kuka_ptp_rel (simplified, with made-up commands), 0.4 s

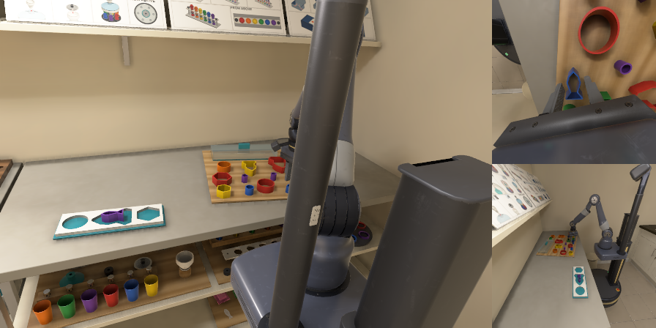R joints 23 33 101 0 46 -127, 425 -155 54, 1 0 -100, 97 24 1, 41. Torso joints 514. Base. Camera -360 388 558, 82 -37 -44, -38 -92 7

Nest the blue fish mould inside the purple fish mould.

PTP_REL {A1 -0.67, A2 -0.02, A3 -0.03, A4 -0.03, A5 0.07, A6 0.17}
